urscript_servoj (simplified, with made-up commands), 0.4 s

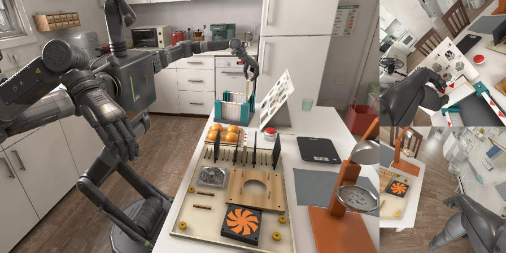R joints 90 108 -50 129 90 -92 41, 275 -455 1160, 0 0 -100, 94 -35 0, 96, tips 15 -12 123, 21 106 124, 4 106 125, -13 107 122, -28 104 102. L joints 98 82 -92 77 99 -59 -13, 483 563 1020, -1 -1 -100, -99 11 1, 10, tips 15 -33 124, 24 -58 125, 6 -58 125, -10 -43 56, -22 -42 51. Torso joints 306. Base. Camera 600 -840 1452, -31 83 -47, 95 32 -6
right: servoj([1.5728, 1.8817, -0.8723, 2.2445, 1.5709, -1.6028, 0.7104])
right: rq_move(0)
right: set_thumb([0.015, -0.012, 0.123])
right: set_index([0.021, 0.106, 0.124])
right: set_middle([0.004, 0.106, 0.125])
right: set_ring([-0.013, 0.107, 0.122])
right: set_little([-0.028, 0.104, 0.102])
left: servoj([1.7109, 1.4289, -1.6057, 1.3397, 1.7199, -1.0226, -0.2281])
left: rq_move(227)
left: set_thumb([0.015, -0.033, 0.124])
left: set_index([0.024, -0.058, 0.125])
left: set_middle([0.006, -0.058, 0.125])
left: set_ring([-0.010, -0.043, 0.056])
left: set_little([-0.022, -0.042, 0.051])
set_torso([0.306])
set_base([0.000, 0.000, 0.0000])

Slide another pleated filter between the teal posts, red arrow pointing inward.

left: servoj([1.6918, 1.4273, -1.6075, 1.3199, 1.7565, -1.0093, -0.2542])
left: rq_move(255)
left: set_thumb([0.016, -0.043, 0.120])
left: set_index([0.023, -0.052, 0.123])
left: set_middle([0.006, -0.052, 0.122])
set_base([0.000, 0.000, 0.0003])
